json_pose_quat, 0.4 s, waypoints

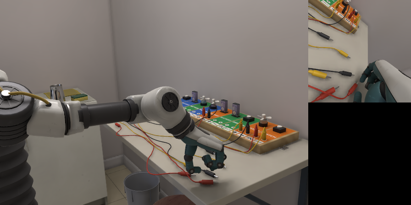R 422 -630 892, -3 -8 -100, 89 -46 1, 12, tips 17 28 106, 17 66 108, 6 43 74, -10 40 66, -22 39 59. Base. Camera -66 -1019 1261, 62 73 -28, 75 -66 -5
{"arm": {"position": [0.422, -0.630, 0.892], "rotation": [0.027, 0.855, 0.517, -0.036], "gripper": 0.012, "thumb": [0.017, 0.028, 0.106], "index": [0.017, 0.066, 0.108], "middle": [0.006, 0.043, 0.074], "ring": [-0.010, 0.040, 0.066], "little": [-0.022, 0.039, 0.059]}, "base": [0.000, 0.000, 0.000]}

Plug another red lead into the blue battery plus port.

{"arm": {"position": [0.417, -0.623, 0.891], "rotation": [-0.006, 0.979, 0.193, 0.062], "little": [-0.021, 0.039, 0.059]}}
